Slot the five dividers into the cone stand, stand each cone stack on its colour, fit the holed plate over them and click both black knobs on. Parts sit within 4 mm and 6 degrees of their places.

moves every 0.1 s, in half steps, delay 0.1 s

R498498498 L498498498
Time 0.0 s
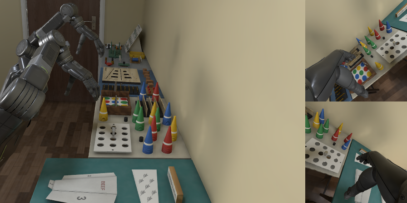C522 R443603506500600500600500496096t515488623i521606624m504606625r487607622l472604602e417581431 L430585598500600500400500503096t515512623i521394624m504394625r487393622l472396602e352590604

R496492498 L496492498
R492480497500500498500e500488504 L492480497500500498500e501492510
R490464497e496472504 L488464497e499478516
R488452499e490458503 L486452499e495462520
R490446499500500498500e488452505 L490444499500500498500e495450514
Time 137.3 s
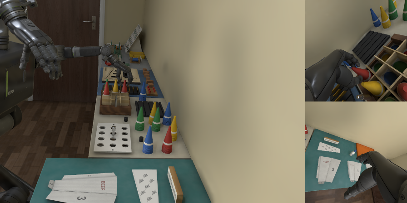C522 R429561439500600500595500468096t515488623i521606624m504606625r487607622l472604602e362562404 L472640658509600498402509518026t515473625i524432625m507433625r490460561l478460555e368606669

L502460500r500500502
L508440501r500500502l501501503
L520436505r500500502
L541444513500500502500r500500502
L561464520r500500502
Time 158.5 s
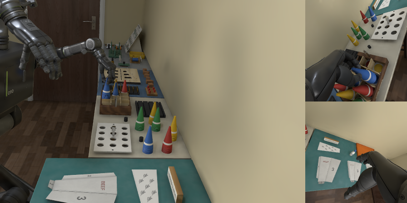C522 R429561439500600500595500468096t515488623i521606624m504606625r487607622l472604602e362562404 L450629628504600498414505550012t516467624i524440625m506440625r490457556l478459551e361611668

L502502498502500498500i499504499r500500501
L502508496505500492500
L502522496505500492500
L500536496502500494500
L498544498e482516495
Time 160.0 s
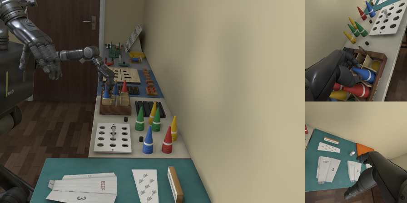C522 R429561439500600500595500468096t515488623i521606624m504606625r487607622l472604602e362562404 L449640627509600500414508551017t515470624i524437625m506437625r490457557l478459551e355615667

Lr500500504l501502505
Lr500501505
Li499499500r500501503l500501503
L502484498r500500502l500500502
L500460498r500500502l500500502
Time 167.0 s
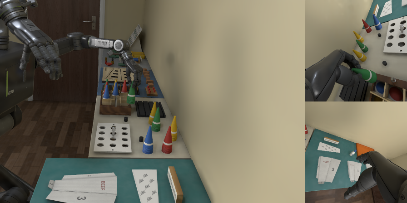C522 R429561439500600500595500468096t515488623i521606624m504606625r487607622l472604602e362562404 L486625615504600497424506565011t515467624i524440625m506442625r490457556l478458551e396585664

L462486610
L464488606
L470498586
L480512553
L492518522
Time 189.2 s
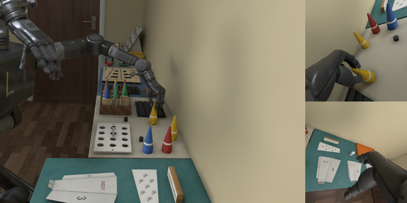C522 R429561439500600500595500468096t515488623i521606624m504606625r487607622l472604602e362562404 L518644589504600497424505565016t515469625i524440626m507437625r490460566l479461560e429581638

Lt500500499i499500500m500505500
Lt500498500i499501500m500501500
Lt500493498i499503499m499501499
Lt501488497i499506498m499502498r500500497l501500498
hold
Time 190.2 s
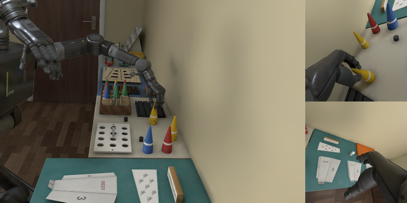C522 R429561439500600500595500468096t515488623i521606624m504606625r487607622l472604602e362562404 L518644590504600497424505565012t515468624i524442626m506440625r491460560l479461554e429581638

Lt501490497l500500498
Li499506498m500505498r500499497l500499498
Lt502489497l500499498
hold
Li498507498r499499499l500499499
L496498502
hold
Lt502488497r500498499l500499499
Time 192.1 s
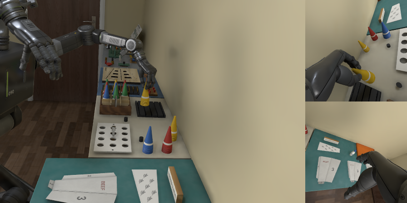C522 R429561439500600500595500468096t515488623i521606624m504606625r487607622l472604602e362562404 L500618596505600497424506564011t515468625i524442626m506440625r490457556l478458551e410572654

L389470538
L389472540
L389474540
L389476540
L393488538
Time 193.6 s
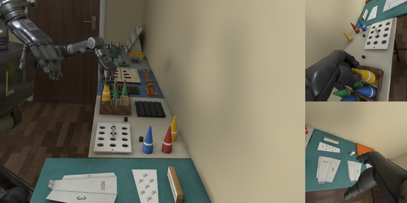C522 R429561439500600500595500468096t515488623i521606624m504606625r487607622l472604602e362562404 L451626614504600497424505565011t515468625i524442626m506440625r490457556l478458551e370606669

hold
L502498498
L504498498
hold
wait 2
L494500496
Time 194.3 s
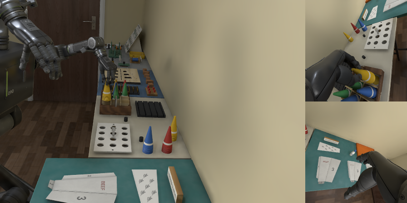C522 R429561439500600500595500468096t515488623i521606624m504606625r487607622l472604602e362562404 L451626613504600497424505565011t515468625i524442626m506440625r490457556l478458551e370606669

L492502493
L492504495
hold
L500502498
L500504498
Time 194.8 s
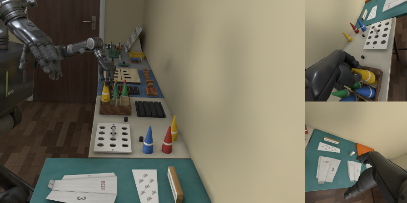C522 R429561439500600500595500468096t515488623i521606624m504606625r487607622l472604602e362562404 L450627613504600497424505565011t515468625i524442626m506440625r490457556l478458551e369607669

L500508498
L500508500
L500510500
L500510500
hold
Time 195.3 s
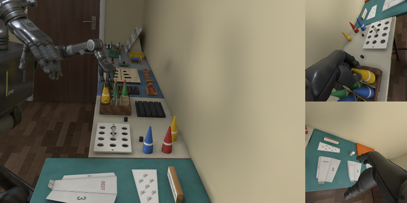C522 R429561439500600500595500468096t515488623i521606624m504606625r487607622l472604602e362562404 L450629613504600497424505565011t515468625i524442626m506440625r490457556l478458551e369607669

hold
hold
L508502507498500502500
L513506513498500504500
L511512511
L504516504
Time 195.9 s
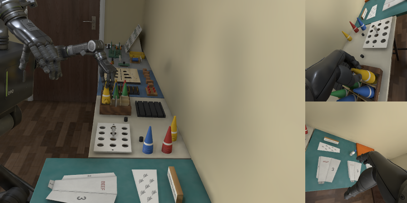C522 R429561439500600500595500468096t515488623i521606624m504606625r487607622l472604602e362562404 L452630614503600496424505564011t515468625i524442626m506440625r490457556l478458551e369606669

L500526500
L500534498
L498536496e492514497
L496530494e492514497
L496520494
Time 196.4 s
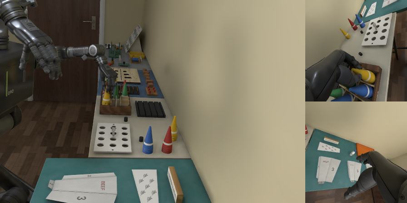C522 R429561439500600500595500468096t515488623i521606624m504606625r487607622l472604602e362562404 L452637614502600496424505564011t515468625i524442626m506440625r490457556l478458551e367608669

L498514496t501491498i499506498m500503499
L498506498t500497499i500502499m500501499
Lt500501500i500499500m500499500
Lt500501500i500498500
Lt500502500i500498500m500498500
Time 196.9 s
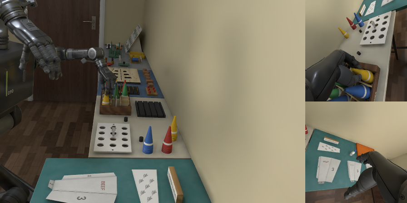C522 R429561439500600500595500468096t515488623i521606624m504606625r487607622l472604602e362562404 L451640614503600496424505564015t514469625i524440626m507438625r490457556l478458551e366609669

Lt500502500i500497500m500497500
Lt501506500i499493500m500494500r500501501l500501501
Lt501504500i499493500m500494500r500501502
Lm500497501r500502506l500501504
Lr500501504l501501504
L500494498m500501500r500503505l501501506
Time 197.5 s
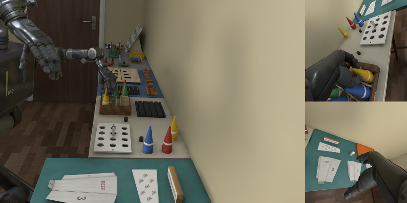C522 R429561439500600500595500468096t515488623i521606624m504606625r487607622l472604602e362562404 L451641614503600496424505564026t515474625i523433626m507432626r490459560l478460554e366609669

L500474498r500502503
L502450498r500501503l500501504
L513430491500498500500r500500502l500500502
L530424480500496500500
L557448458500494500500r500499501
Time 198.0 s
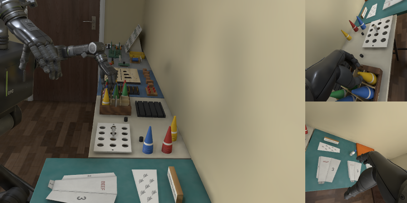C522 R429561439500600500595500468096t515488623i521606624m504606625r487607622l472604602e362562404 L454629612503600496423505564026t515474625i523432626m507433625r490461565l478461559e372604670

L580478444500492500500r500499501
L595500433500490500500r500499501
L597504431500488500500
L597504431500488498500
L595504431500490498500
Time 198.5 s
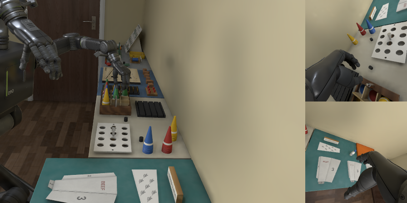C522 R429561439500600500595500468096t515488623i521606624m504606625r487607622l472604602e362562404 L476626597502600496418504557026t515474625i523432626m507433625r490460566l478460559e396582664

L597504431500490498500
L597504431500488498500
L599502433500488498500e592458420
L597502433500488498500e586466414
L595502435500488498500e581480412
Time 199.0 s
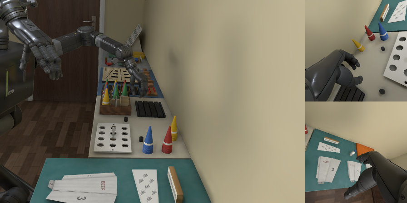C522 R429561439500600500595500468096t515488623i521606624m504606625r487607622l472604602e362562404 L500627580503600497413504549026t515474625i523432626m507433625r490460566l478460559e420571646

L595504435500488498500e575492409
L597502435500490496500e571496401
L597502433500490496500
L595504435500488498500
L597502435500488498500
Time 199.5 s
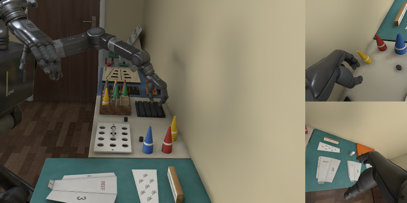C522 R429561439500600500595500468096t515488623i521606624m504606625r487607622l472604602e362562404 L524629563504600498409504541026t515474625i523432626m507433625r490460566l478460559e437571621

L593504440500488498500
L582506446500490496500
L559514462500492498500
L533524480
L514522497
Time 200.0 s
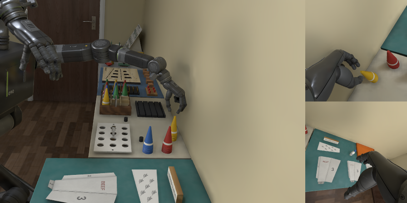C522 R429561439500600500595500468096t515488623i521606624m504606625r487607622l472604602e362562404 L541631551504600498406504535026t515474625i523432626m507433625r490460566l478460559e446580598

hold
L500500504
hold
hold
hold
hold
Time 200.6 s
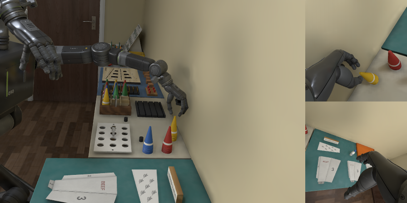C522 R429561439500600500595500468096t515488623i521606624m504606625r487607622l472604602e361562404 L542633551504600498406505535026t515474625i523432626m507433625r490460566l478460559e446583594

L498498506
hold
hold
hold
L496518502
L496540502
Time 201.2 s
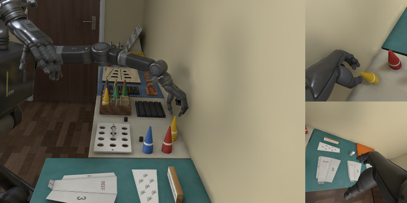C522 R429561439500600500595500468096t515488623i521606624m504606625r487607622l472604602e361562404 L542634551505600498406505535026t515474625i523432626m507433625r490460566l478460559e446583594

L496552504e502520498
L498546502
L498526502500500498500
L498512502
hold
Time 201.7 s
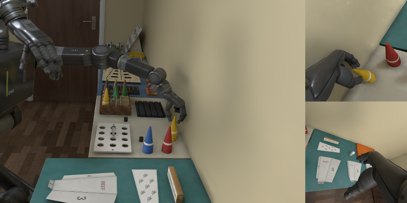C522 R429561439500600500595500468096t515488623i521606624m504606625r487607622l472604602e361562404 L542644551505600498406505535026t515474625i523432626m507433625r490460566l478460559e447587594

Lt500496500i500504500m500503500
Lt500494500i500507500m500505500
Lt500494500
Lt500494500i500507500m500505500
Lt500494499i500507499m500505500
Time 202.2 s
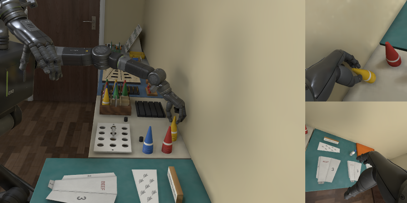C522 R429561439500600500595500468096t515488623i521606624m504606625r487607622l472604602e361562404 L542644551505600498406505535017t515469625i523438626m507437625r490460566l478460559e447587594

Lt500500499i500502499m500505500
Lt500496499i500504499m500501500
Lt501491498i499505499m500501499
Lt501486496i499507498m499502498r500500497l500500497
Lt502485496i499508498m499505498l501500497
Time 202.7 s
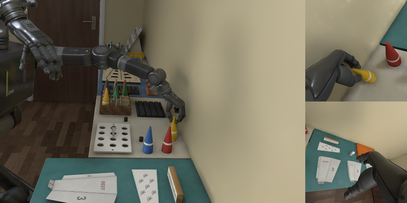C522 R429561439500600500595500468096t515488623i521606624m504606625r487607622l472604602e361562404 L542644551505600498406505535012t515468625i524441626m507440625r490460566l478460559e447587594

Lr500500497
Li498508497m500505498r500500497l501499498
Ll500500498
hold
Lr500500497l500500498
hold
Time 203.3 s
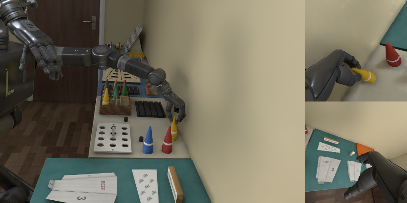C522 R429561439500600500595500468096t515488623i521606624m504606625r487607622l472604602e361562404 L542644551505600498406505535011t515467625i524441626m506441625r490460561l479460555e447587594

L491492507
L485482519i498509497r500499498l500499498
L469472540
L449472563
L434474581r499499499l500499499
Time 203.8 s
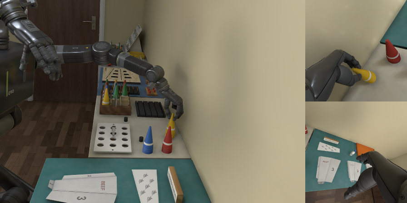C522 R429561439500600500595500468096t515488623i521606624m504606625r487607622l472604602e361562404 L538641556505600498406506535011t515467625i524441626m506441625r491459557l478459552e446583601

L427476589e456456613
L427476589e448462607
L427478589r500498499e445472600
L430476587
L427476589e437504594
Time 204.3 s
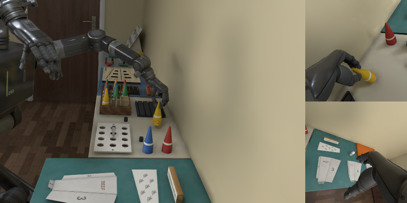C522 R429561439500600500595500468096t515488623i521606624m504606625r487607622l472604602e362562404 L521635577506600498406506534011t515467625i524441626m506441625r490457556l478458551e434573629

L427478589e431518591
L430476587e428518583
L430474587
L430474587
L427476589
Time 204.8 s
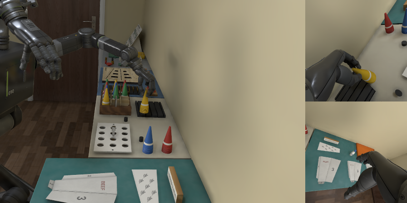C522 R429561439500600500595500468096t515488623i521606624m504606625r487607622l472604602e362562404 L503630599506600498406506534011t515467625i524441626m506441625r490457556l478458551e416575651

L430476587
L430476587
L430476587
L432478583
L434480581
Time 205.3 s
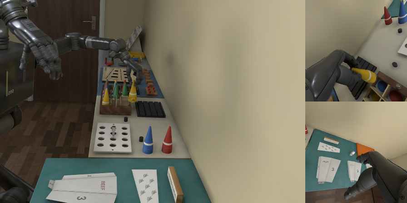C522 R429561439500600500595500468096t515488623i521606624m504606625r487607622l472604602e362562404 L484624622506600498406506534011t515467625i524441626m506441625r490457556l478458551e390587667

L447492564
L467508540
L487516515
hold
hold
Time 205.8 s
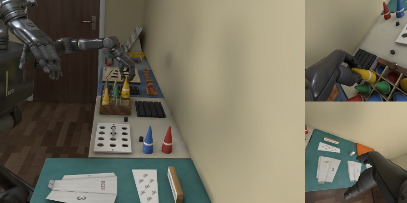C522 R429561439500600500595500468096t515488623i521606624m504606625r487607622l472604602e362562404 L477625631505600498406506535011t515467625i524441626m506441625r490457556l478458551e381594669

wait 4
L500498498
L500498496
hold
hold
hold
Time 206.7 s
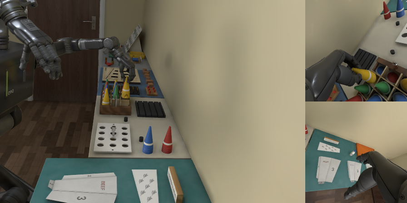C522 R429561439500600500595500468096t515488623i521606624m504606625r487607622l472604602e362562404 L477626631505600498406505535011t515467625i524441626m506441625r490457556l478458551e381594669

L500500500
L502502500
L502504500
L500506498
L500508498
L498510500
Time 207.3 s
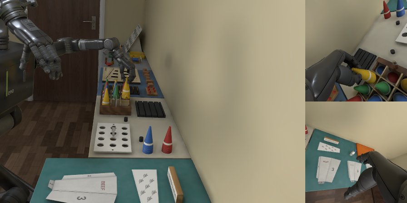C522 R429561439500600500595500468096t515488623i521606624m504606625r487607622l472604602e362562404 L477627631505600498406505535011t515467625i524441626m506441625r490457556l478458551e381594669

L500510500
L498510500
hold
hold
L500498498
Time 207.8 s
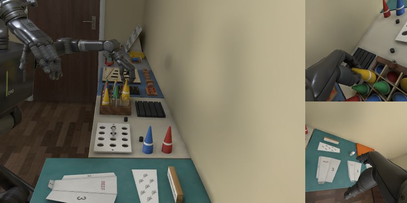C522 R429561439500600500595500468096t515488623i521606624m504606625r487607622l472604602e362562404 L477629631505600498406505535011t515467625i524441626m506441625r490457556l478458551e381594669

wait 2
L490504497502500498500
L482514497502500494500
L484530497e480520501
L494542498e488516501
L502540498
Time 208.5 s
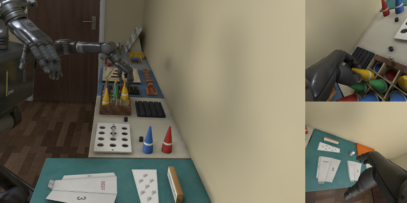C522 R429561439500600500595500468096t515488623i521606624m504606625r487607622l472604602e362562404 L475635631508600499406508535011t515467625i524441626m506441625r490457556l478458551e378597670

L504532498
L504520500
L502512500t502490497i498507497m500503498
L502504498t501497499i499502499m500501499
L500500498t500501500i500499500m500499500
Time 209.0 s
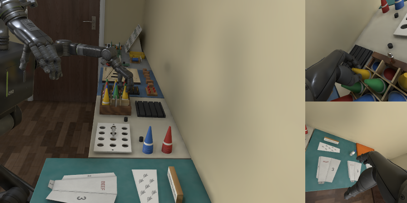C522 R429561439500600500595500468096t515488623i521606624m504606625r487607622l472604602e362562404 L476640631507600499406507535011t515467625i524441626m506441625r490457556l478458551e378597670

Lt500501500i500499500m500499500
Lt500502500i500498500m500498500
Lt500502500i500498500m500497500
Lt500505500i500493500m500494500r500501501l500501501
Lm500494501r500501502l500500503
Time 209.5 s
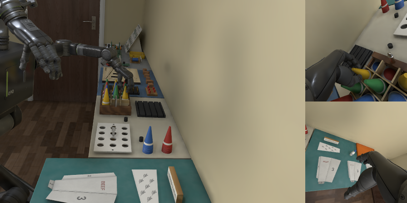C522 R429561439500600500595500468096t515488623i521606624m504606625r487607622l472604602e362562404 L476640631508600499406507535019t514471625i524436626m506437625r490457556l478458551e378597670

Lr500502506l500501504
Li500499499m500498500r500501504l501503504
Lr500501507l501502505
Lr500501505
L500494500r500501503
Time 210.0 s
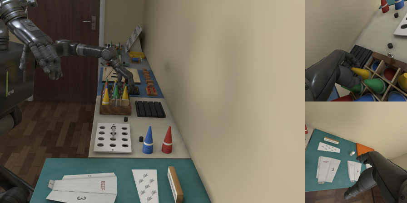C522 R429561439500600500595500468096t515488623i521606624m504606625r487607622l472604602e362562404 L476640631508600499406507535026t514474625i524432625m506433625r490459564l479461558e378597670

L500474500r500500502l500500502
L500450496r500500501
L507428482
L517424465
L533446438
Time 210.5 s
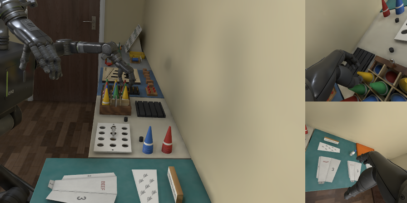C522 R429561439500600500595500468096t515488623i521606624m504606625r487607622l472604602e362562404 L477628628508600499407508535026t514474625i524432625m506433625r490460566l478461560e381594669

L547478411e574444477
L556498396e587434466
L556502394e589434458
L556502394500500500500
L556502394
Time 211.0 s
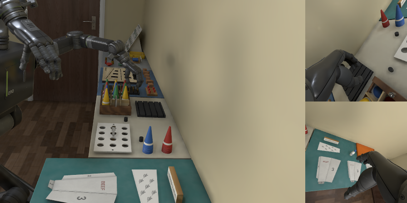C522 R429561439500600500595500468096t515488623i521606624m504606625r487607622l472604602e362562404 L490626604507600499406507535026t514474625i524432625m506433625r490460566l478461560e402579661

L556502396
L554502396498500500500
L554502396e580464422
L554502396
L554502396500500500500
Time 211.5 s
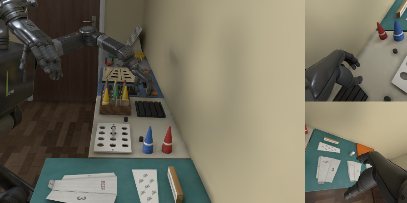C522 R429561439500600500595500468096t515488623i521606624m504606625r487607622l472604602e362562404 L505627578506600499406506535026t514474625i524432625m506433625r490460566l478461560e423570642

L554502396
L554500396
L554500398e555498398
L554500398e552502391
L554502398498498500500e546512385
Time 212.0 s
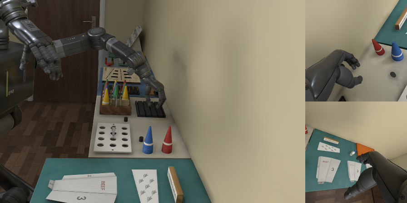C522 R429561439500600500595500468096t515488623i521606624m504606625r487607622l472604602e362562404 L519628552505600499406505535026t514474625i524432625m506433625r490460566l478461560e438569617

L554502398
L554502398
L553502402
L549504411
L533516438500500500500
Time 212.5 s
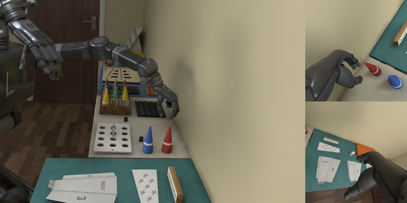C522 R429561439500600500595500468096t515488623i521606624m504606625r487607622l472604602e362562404 L531629529505600498406505534026t514474625i524432625m506432625r490460566l478461560e445575593

L518524469
L507518492
hold
hold
hold
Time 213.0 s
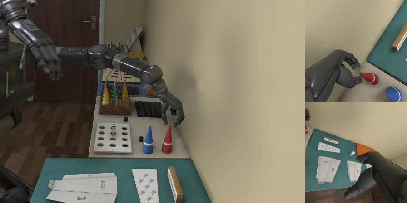C522 R429561439500600500595500468096t515488623i521606624m504606625r487607622l472604602e362562404 L535633523504600498406505534026t514474625i524432625m506432625r490460566l478461560e446582579

hold
hold
hold
L498496506
hold
hold
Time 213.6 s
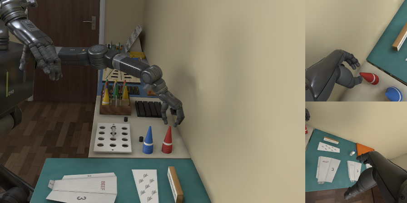C522 R429561439500600500595500468096t515488623i521606624m504606625r487607622l472604602e362562404 L535633523505600498406505534026t514474625i524432625m506432625r490460566l478461560e446582579

hold
L496520502
L494542502
L494556504
L498548504e502520496
